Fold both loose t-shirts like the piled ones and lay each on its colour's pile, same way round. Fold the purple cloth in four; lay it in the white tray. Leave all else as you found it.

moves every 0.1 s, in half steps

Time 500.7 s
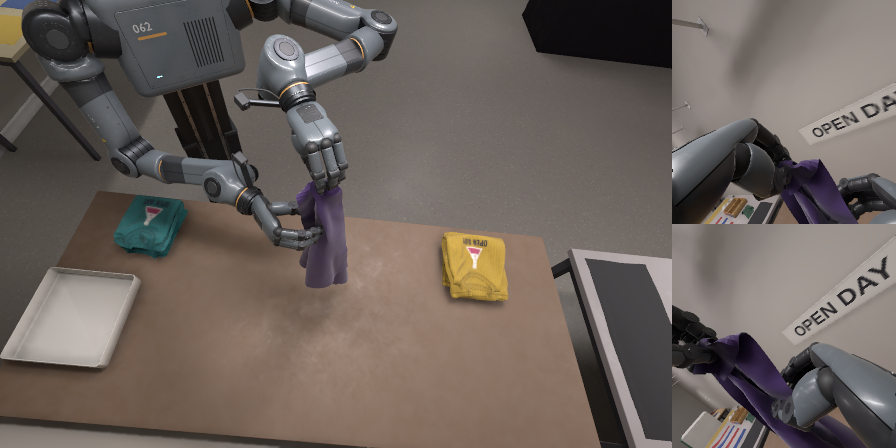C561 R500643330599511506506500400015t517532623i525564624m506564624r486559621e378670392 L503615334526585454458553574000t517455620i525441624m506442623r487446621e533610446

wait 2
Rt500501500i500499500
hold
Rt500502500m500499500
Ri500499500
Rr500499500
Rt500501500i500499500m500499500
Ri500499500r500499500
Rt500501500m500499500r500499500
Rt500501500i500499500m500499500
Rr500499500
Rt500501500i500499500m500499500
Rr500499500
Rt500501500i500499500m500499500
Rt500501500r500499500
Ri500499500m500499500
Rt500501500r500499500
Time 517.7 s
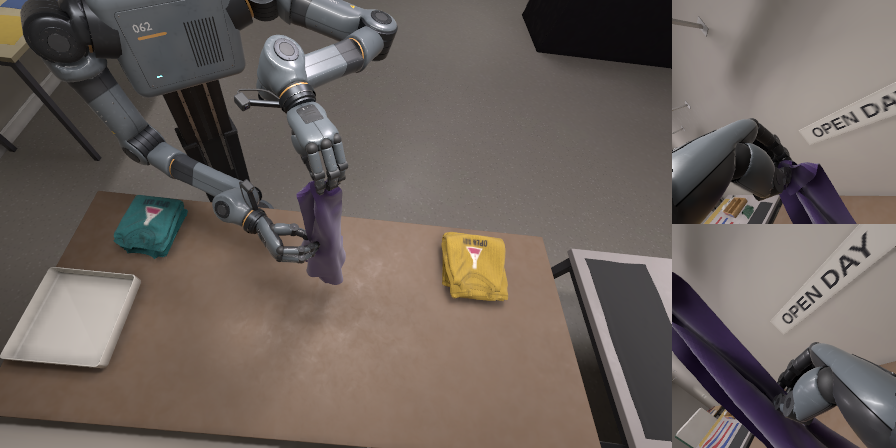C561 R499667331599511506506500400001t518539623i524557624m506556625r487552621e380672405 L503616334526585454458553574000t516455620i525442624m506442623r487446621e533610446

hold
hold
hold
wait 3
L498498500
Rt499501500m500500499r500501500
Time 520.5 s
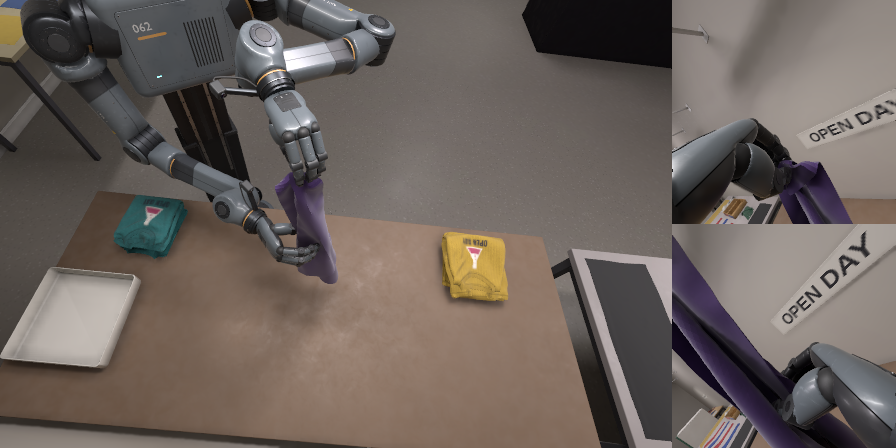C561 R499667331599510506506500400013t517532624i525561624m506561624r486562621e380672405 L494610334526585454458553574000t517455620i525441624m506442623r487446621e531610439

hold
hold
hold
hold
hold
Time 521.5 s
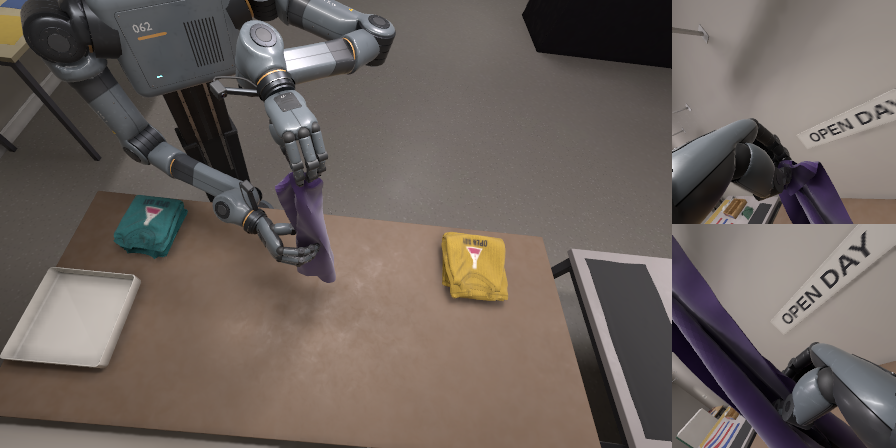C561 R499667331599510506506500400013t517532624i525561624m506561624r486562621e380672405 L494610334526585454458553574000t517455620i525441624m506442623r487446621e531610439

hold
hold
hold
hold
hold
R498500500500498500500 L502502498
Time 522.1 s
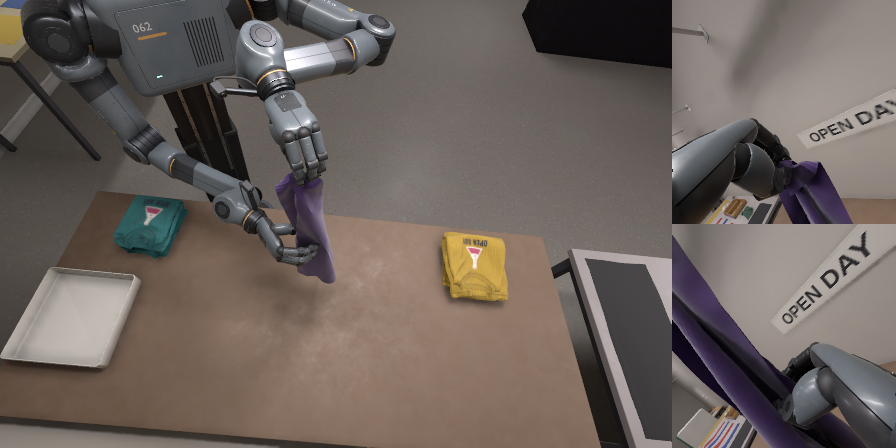C561 R499667331599510506506500400013t517532624i525561624m506561624r486562621e380672405 L494610334526585454458553574000t517455620i525441624m506442623r487446621e531610439

R498500500500496500500 L504508498
R500500498500494500500 L506514497e505498511
R500500498500492500500 L510516497e505500513
R500500500500490500500 L512516497
R500498498500490500500 L510518497
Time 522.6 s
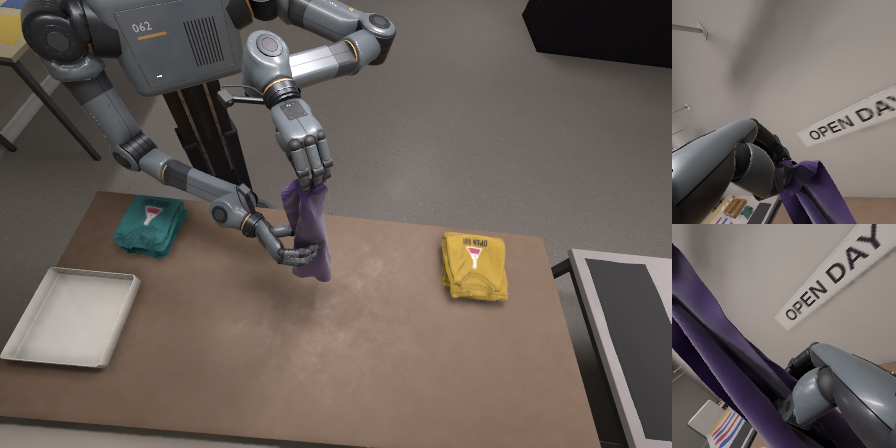C561 R499667331599510513513500401013t517532624i525561624m506561624r486562621e376672399 L497614333526585454458553574000t517455620i525441624m506442623r487446621e532610441

R500498498500490500500 L510518497
R498498498500490500500 L510518497
R498500500500492500500 L510518497
R498500498500492500500 L510518497
R500500500500490502500 L512518497
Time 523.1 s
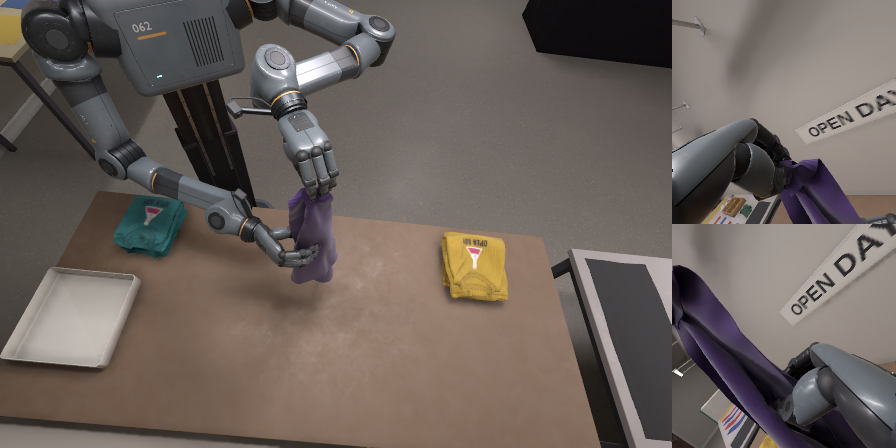C561 R499667331597510521521500402013t517532624i525561624m506561624r486562621e371670390 L500619333526585454458553574000t517455620i525441624m506442623r487446621e532612443

R500498498500490500500 L512518497
R500500498500492500500 L508514497
L506510499
R498500500500498500500
hold
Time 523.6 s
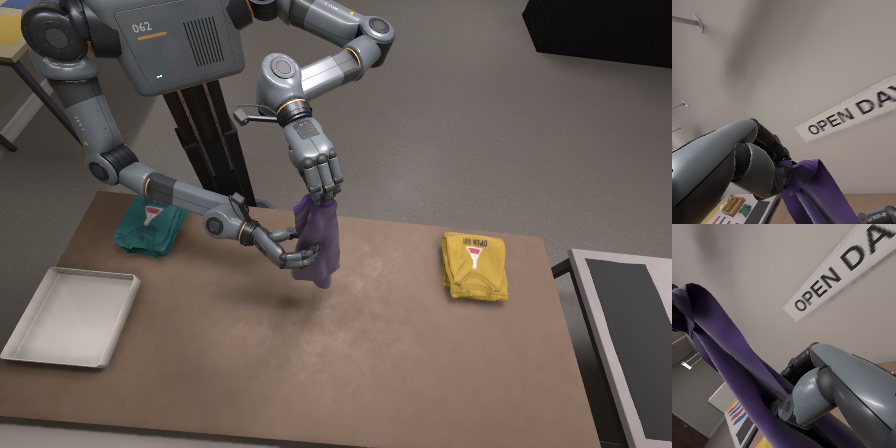C561 R499667330596510526526500404013t517532624i525561624m506561624r486562621e369668384 L502623332526585454459553574000t517455620i525441624m506442623r487446621e532614445

hold
hold
hold
hold
hold
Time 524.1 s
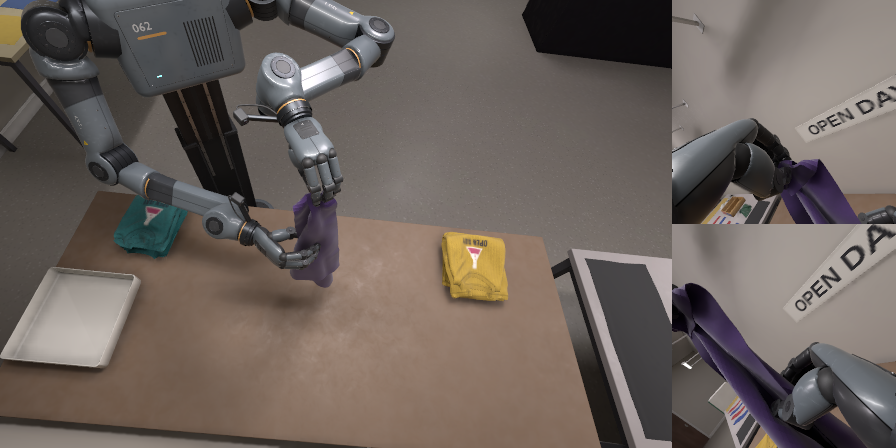C561 R499667331596510526526500404013t517532624i525561624m506561624r486562621e369668384 L502622332526585454459553574000t517455620i525441624m506442623r487446621e532614445

hold
hold
hold
hold
hold
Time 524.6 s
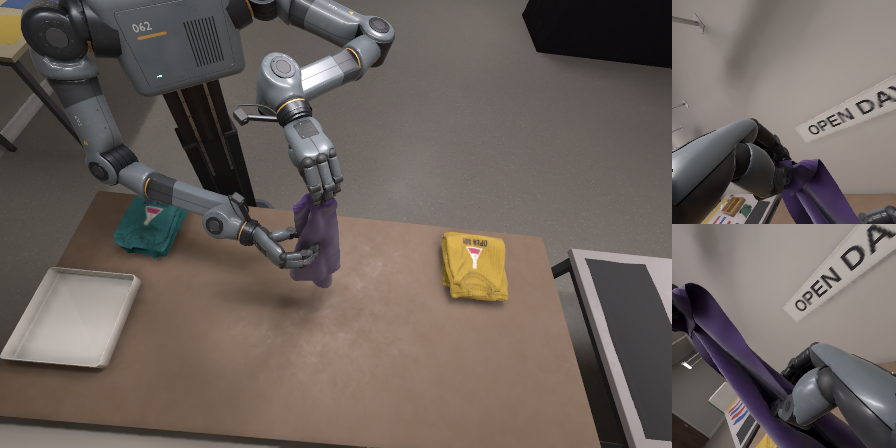C561 R499667331596510526526500404013t517532624i525561624m506561624r486562621e369668384 L502622332526585454459553574000t517455620i525441624m506442623r487446621e532614445

hold
hold
hold
hold
hold
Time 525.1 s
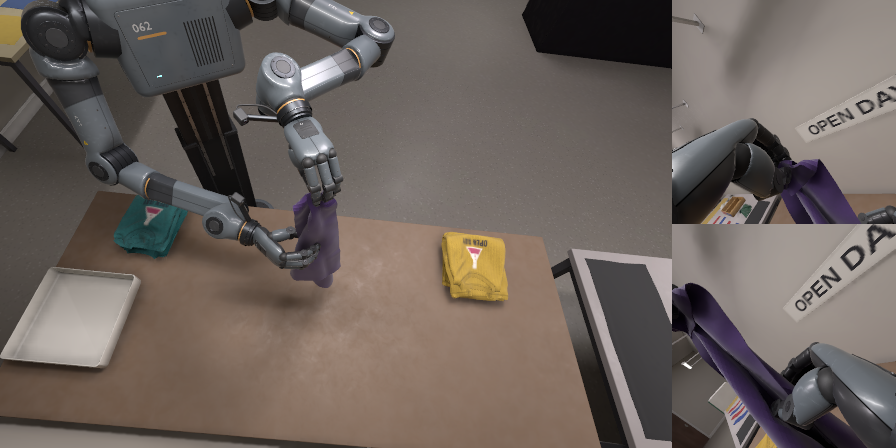C561 R499667331596510526526500404013t517532624i525561624m506561624r486562621e369668384 L502622332526585454459553574000t517455620i525441624m506442623r487446621e532614445

hold
hold
hold
L500500500
hold
hold
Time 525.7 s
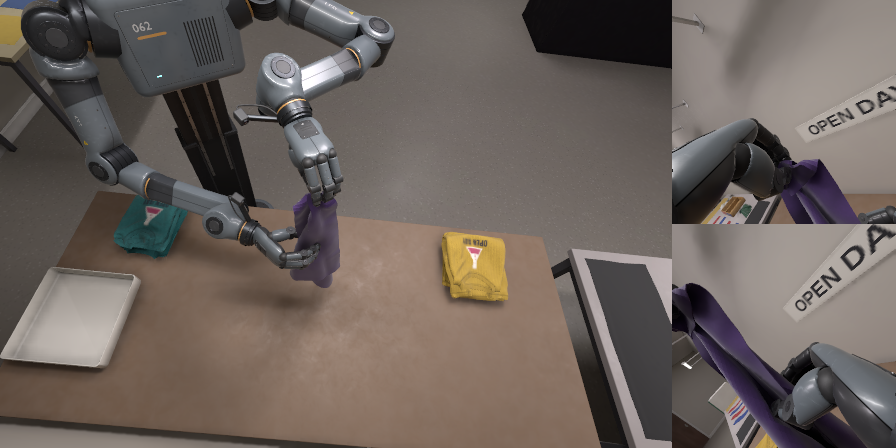C561 R499667331596510526526500404013t517532624i525561624m506561624r486562621e369668384 L502622332526585454459553574000t517455620i525441624m506442623r487446621e532614445

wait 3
Ri500501500m500501500r500501500
Rt500499499i500502500m500502500r500502500
Rt500500499i500501500m500501500r500501500
Rt500496500i500504500m500504500r500504500
R498498498t500498500i500502500m500501500r500501500
R496498498t500494500i501505500m500505500r500505500
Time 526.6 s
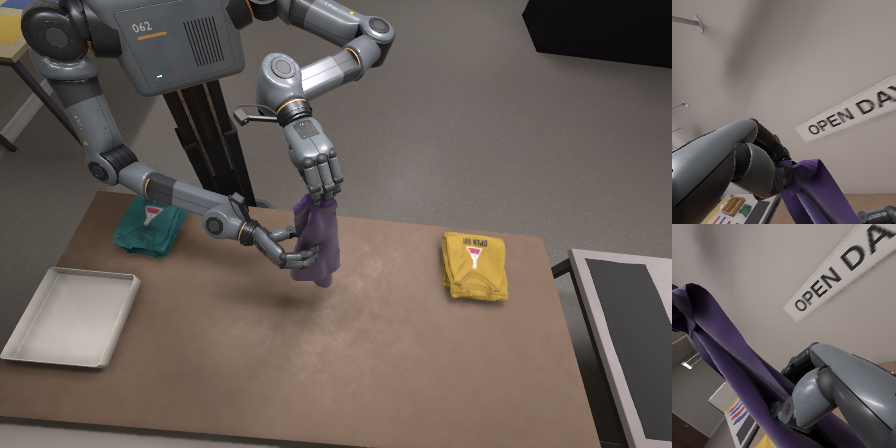C561 R498667330596510526526500404019t517529624i525565624m506565624r486565621e369668383 L502622332526585454459553574000t517455620i525441624m506442623r487446621e532614445

R494496497t500498500i500501500m500501500r500501500
R490494497t500496500i500503500m500504500r500504500
R484490496i500502500
R477486493
R471482493
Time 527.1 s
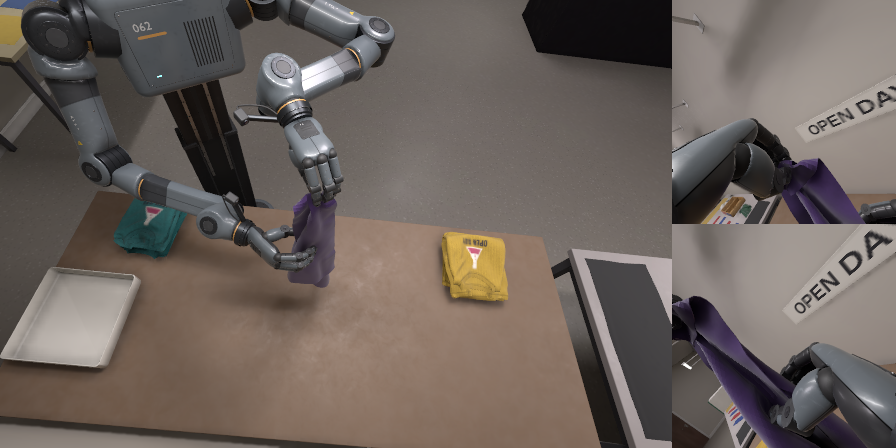C561 R495665329596510526526500404027t517525623i525568624m506569624r485569621e365667382 L502622332526585454459553574000t517455620i525441624m506442623r487446621e532614445

R471478493
R475476493t500501500m500499500r500499500
R480472496t500504500i500499500r501494500
R486470496500502500500
R490470497500504500500t500504500i500498500
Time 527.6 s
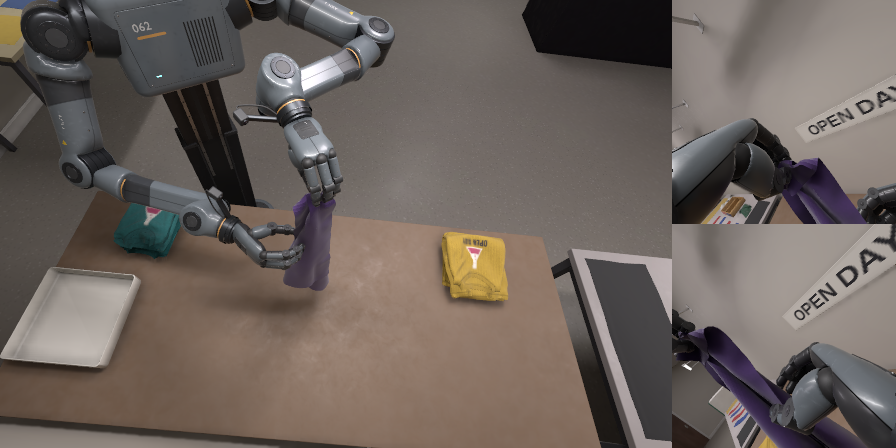C561 R489659328596510526526500403025t517527623i525568624m506568624r486566621e358664378 L501622332526585454459553574000t517455620i525441624m506442623r487446621e532614445

R492468499500504500500m500499500r500498500
R494470499t500502500i500498500r500498500
R496476500498502500500t500498500i500499500m500498500r500501500
R498486500r500503500
hold
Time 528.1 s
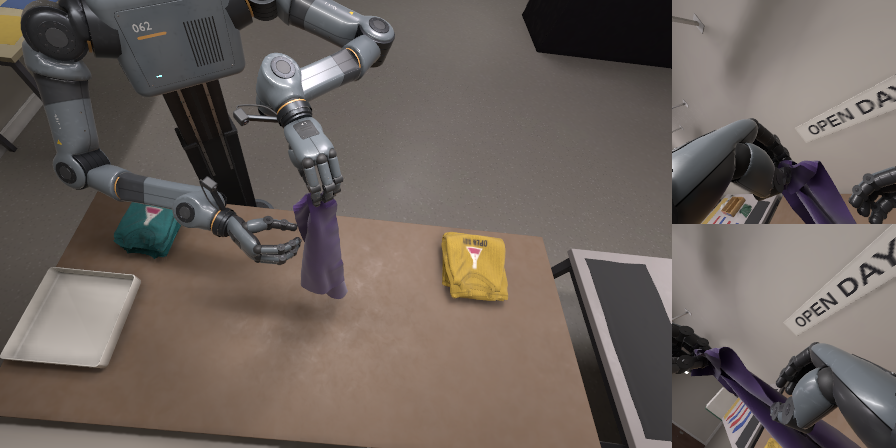C561 R487652327597511523523500403021t517528623i525566624m506566624r486564621e356663376 L502622332526585454459553574000t517455620i525441624m506442623r487446621e532614445

Rr500502500
hold
hold
hold
hold
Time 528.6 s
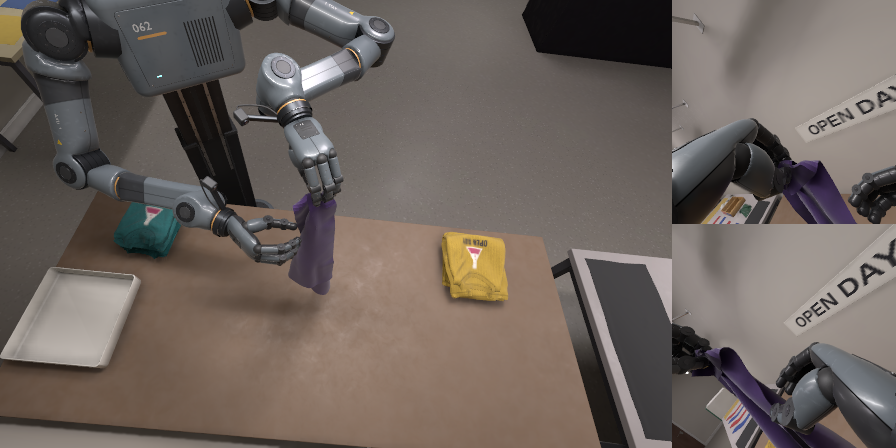C561 R488652327597511523523500403022t517527623i525566624m506566624r486566621e356663376 L502622332526585454459553574000t517455620i525441624m506442623r487446621e532614445

hold
hold
hold
R500498500
hold
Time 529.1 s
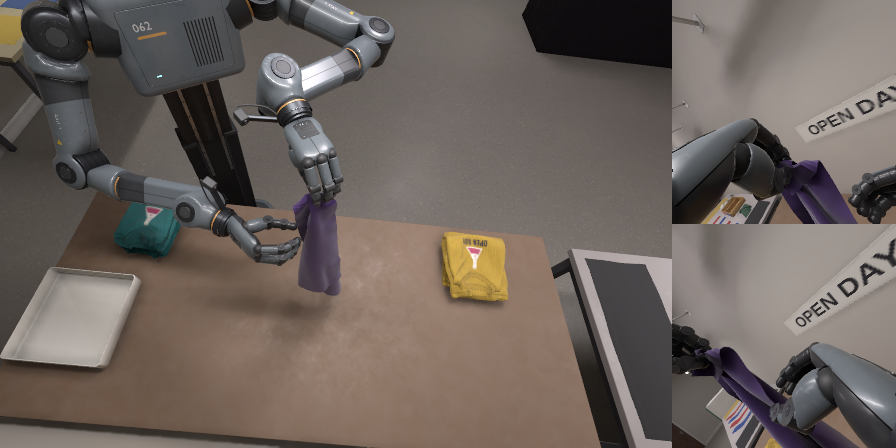C561 R488652327597511523523500403022t517527623i525566624m506566624r486566621e356663376 L502622332526585454459553574000t517455620i525441624m506442623r487446621e532614445

hold
hold
hold
hold
hold
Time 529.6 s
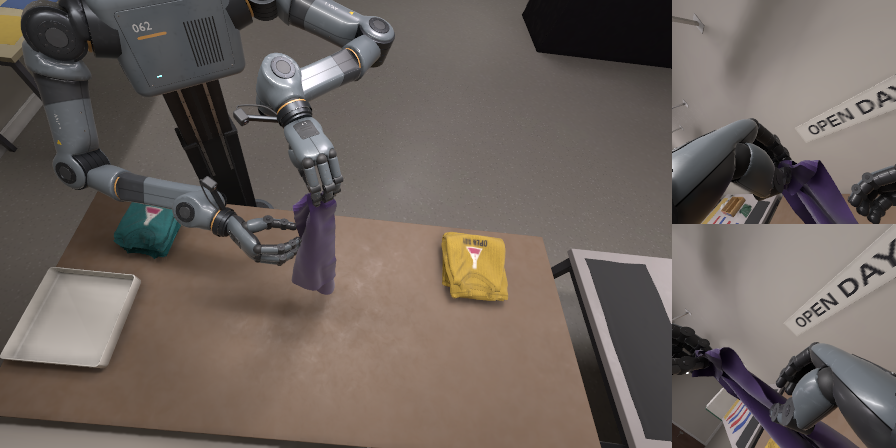C561 R488652327597511523523500403022t517527623i525566624m506566624r486566621e356663376 L502622332526585454459553574000t517455620i525441624m506442623r487446621e532614445

hold
hold
hold
hold
hold
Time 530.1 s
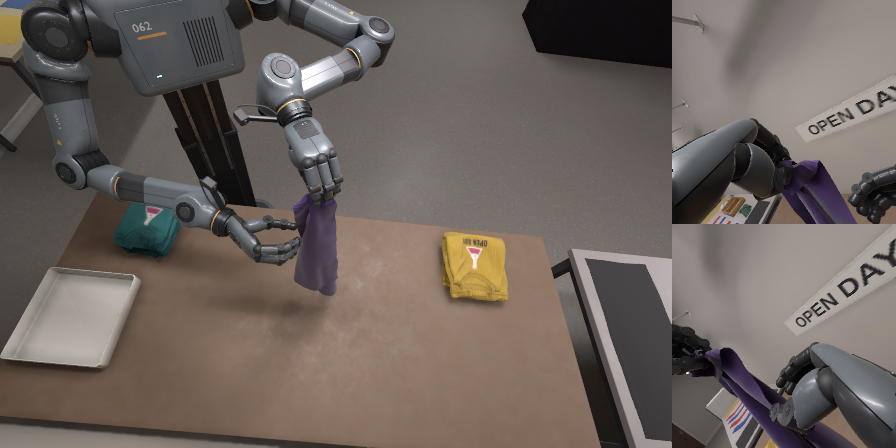C561 R488652327597511523523500403022t517527623i525566624m506566624r486566621e356663376 L502622332526585454459553574000t517455620i525441624m506442623r487446621e532614445

hold
hold
hold
hold
hold
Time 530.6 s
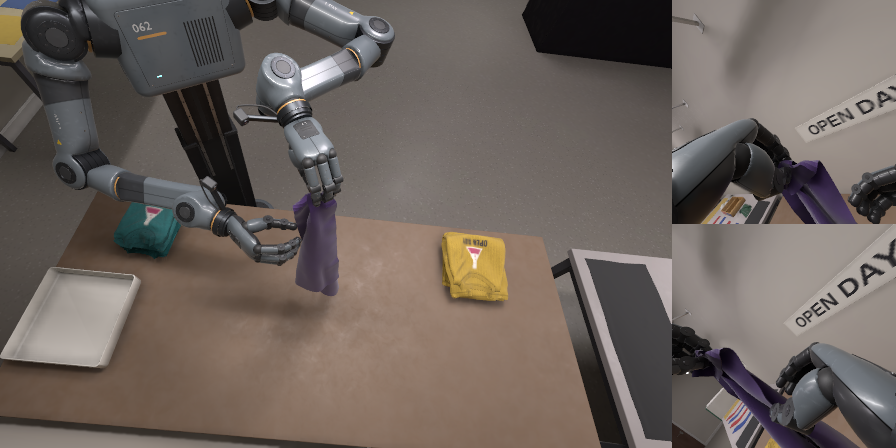C561 R488652327597511523523500403022t517527623i525566624m506566624r486566621e356663376 L502622332526585454459553574000t517455620i525441624m506442623r487446621e532614445

hold
hold
hold
hold
hold
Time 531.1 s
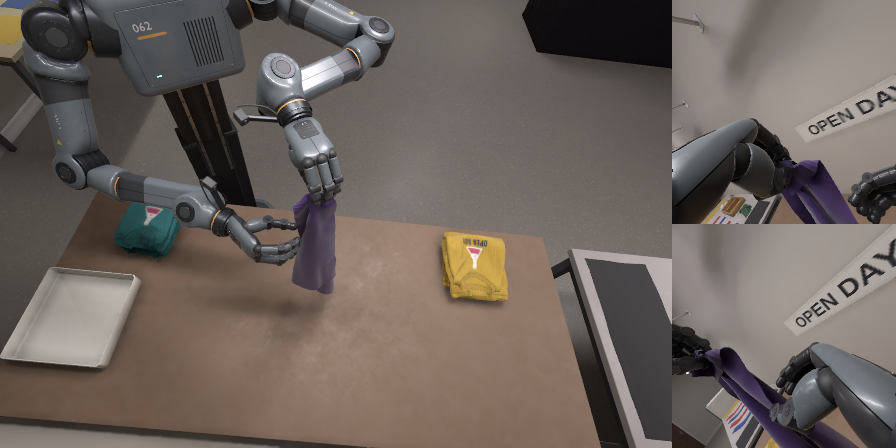C561 R488652327597511523523500403022t517527623i525566624m506566624r486566621e356663376 L502622332526585454459553574000t517455620i525441624m506442623r487446621e532614445

hold
hold
hold
hold
hold
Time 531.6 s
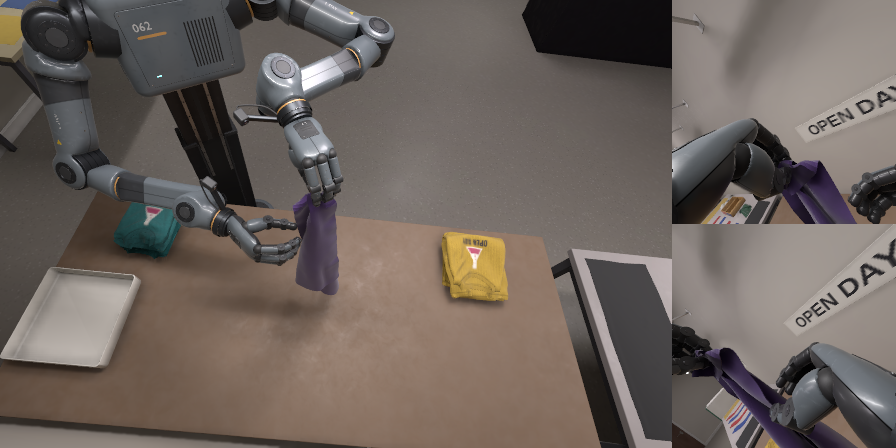C561 R488652327597511523523500403022t517527623i525566624m506566624r486566621e356663376 L502622332526585454459553574000t517455620i525441624m506442623r487446621e532614445

hold
hold
hold
hold
hold
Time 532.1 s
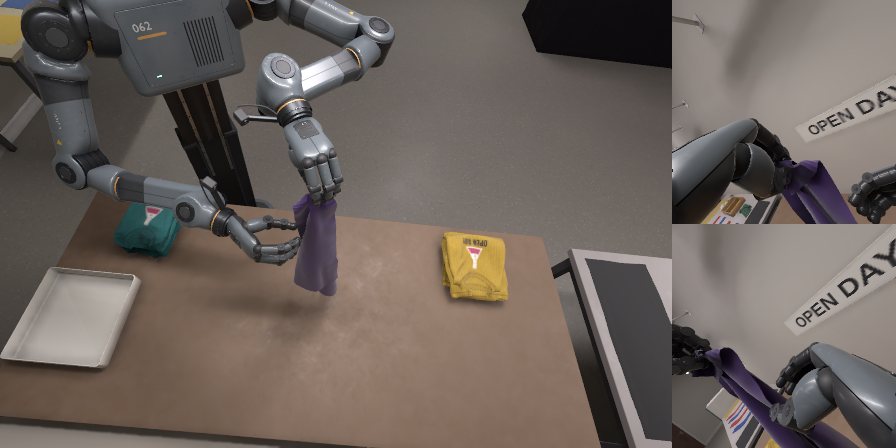C561 R488652327597511523523500403022t517527623i525566624m506566624r486566621e356663376 L502622332526585454459553574000t517455620i525441624m506442623r487446621e532614445

hold
hold
hold
hold
R500496504500502500500t500501500e500502502
